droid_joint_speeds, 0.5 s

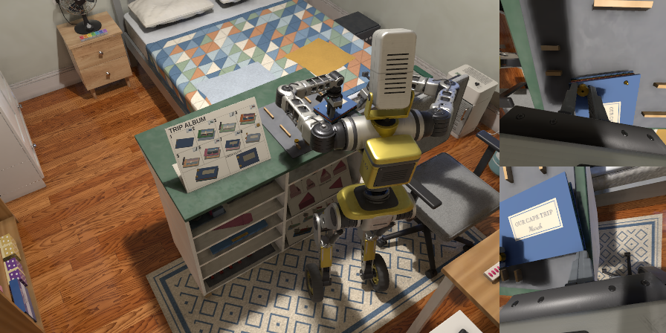R joints 75 41 -86 93 -101 65 24, 517 -131 875, 21 28 -94, 48 -86 -15, 0. L joints 86 18 -96 86 86 -83 -13, 463 39 887, 0 0 -100, 99 15 0, 21. Torso joints 404. Base. Camera -1004 633 2245, 66 -8 -75, -16 -99 -3

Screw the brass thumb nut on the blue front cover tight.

[-0.01, 0.00, 0.00, 0.00, -0.01, -0.01, 0.00, 1.00, 0.00, 0.00, -0.02, -0.01, 0.01, 0.01, -2.01, 0.87, 0.004, 0.000, 0.000, 0.000]
